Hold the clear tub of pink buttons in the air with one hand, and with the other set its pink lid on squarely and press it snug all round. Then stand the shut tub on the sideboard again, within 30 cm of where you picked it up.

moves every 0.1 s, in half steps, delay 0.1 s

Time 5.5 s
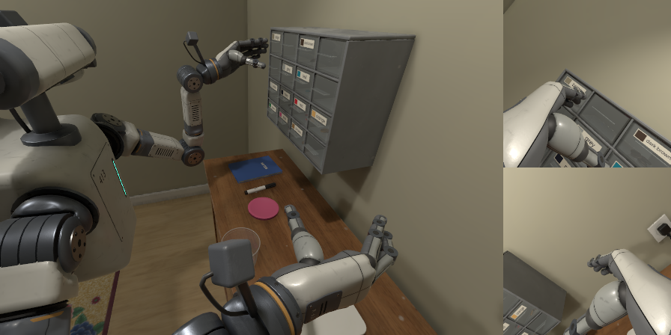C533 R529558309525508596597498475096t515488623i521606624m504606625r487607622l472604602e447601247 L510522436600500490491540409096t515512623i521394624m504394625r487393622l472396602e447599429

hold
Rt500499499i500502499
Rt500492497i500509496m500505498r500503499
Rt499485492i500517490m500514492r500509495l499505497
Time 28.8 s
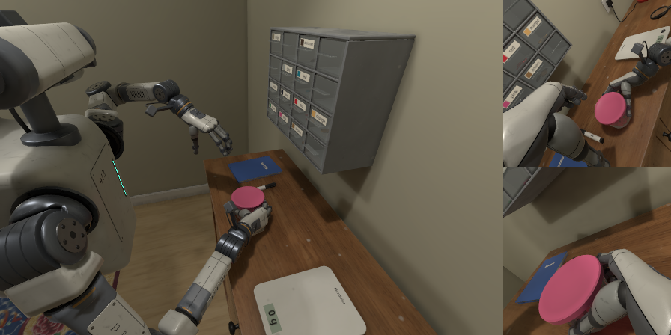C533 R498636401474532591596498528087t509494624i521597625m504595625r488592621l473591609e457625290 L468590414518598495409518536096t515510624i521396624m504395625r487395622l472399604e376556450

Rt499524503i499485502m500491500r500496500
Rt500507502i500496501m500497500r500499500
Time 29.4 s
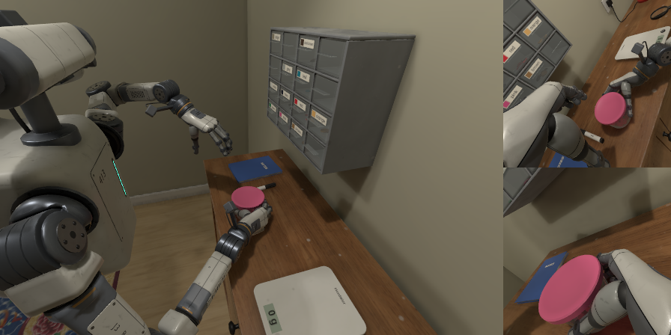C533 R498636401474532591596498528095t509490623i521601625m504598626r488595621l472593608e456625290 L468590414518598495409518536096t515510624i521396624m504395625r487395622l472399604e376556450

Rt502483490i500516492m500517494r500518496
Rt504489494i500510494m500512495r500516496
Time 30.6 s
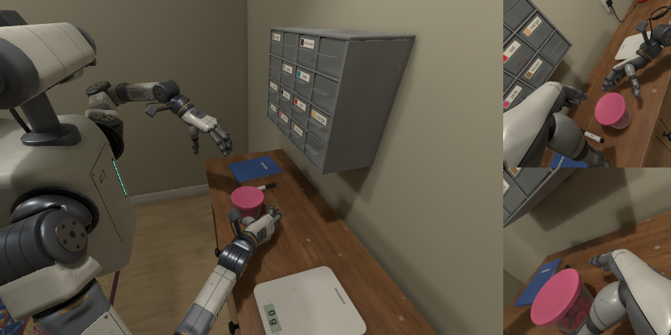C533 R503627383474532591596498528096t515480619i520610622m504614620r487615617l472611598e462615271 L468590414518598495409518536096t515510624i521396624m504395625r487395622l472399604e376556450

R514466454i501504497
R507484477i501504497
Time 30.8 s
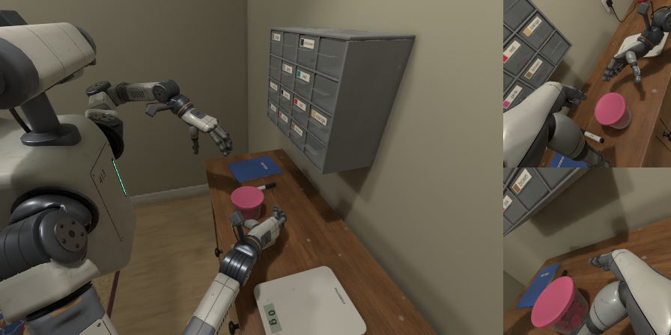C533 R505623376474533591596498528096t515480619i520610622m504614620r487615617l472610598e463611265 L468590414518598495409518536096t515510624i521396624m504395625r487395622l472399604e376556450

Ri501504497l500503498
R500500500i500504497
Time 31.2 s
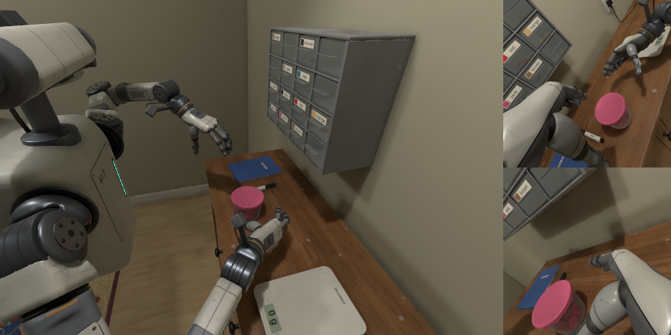C533 R506621375474532591596498528096t515480619i521610622m504614620r487615617l472612597e464610264 L468590414518598495409518536096t515510624i521396624m504395625r487395622l472399604e376556450

Ri500504497
Ri500504497
Ri500504497
Ri500504497
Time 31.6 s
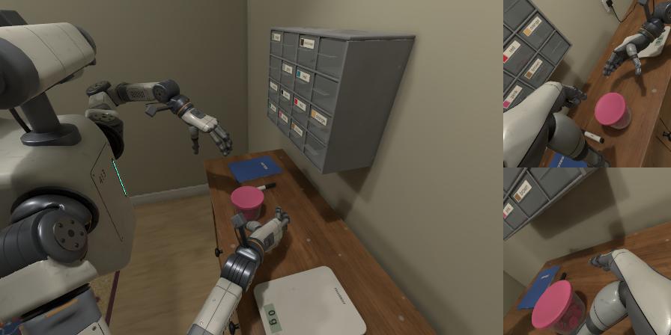C533 R506621375474532591596499528096t515480619i521610622m504614620r487615617l472612597e464610264 L468590414518598495409518536096t515510624i521396624m504395625r487395622l472399604e376556450

Ri500504497
Ri500504497
Ri501504497
Ri501504497
Ri501503497
hold
Ri500502498
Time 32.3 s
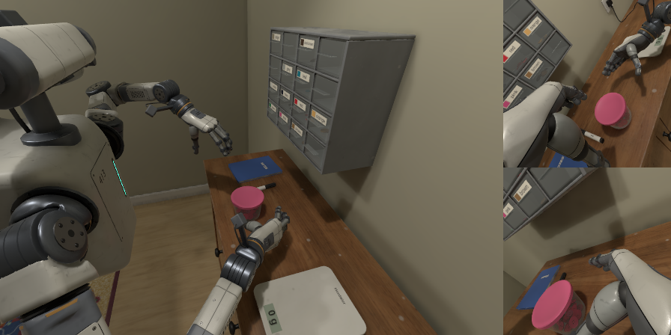C533 R506621375474532591596499528096t515480619i521612621m504614620r487615617l472612597e464610264 L468590414518598495409518536096t515510624i521396624m504395625r487395622l472399604e376556450

hold
hold
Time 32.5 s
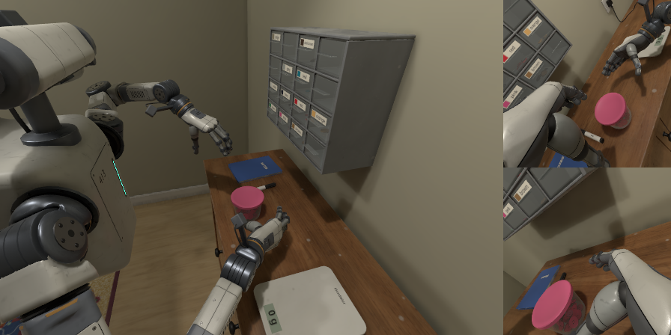C533 R506621375474532591596499528096t515480619i521612620m504614620r487615617l472612597e464610264 L468590414518598495409518536096t515510624i521396624m504395625r487395622l472399604e376556450

done
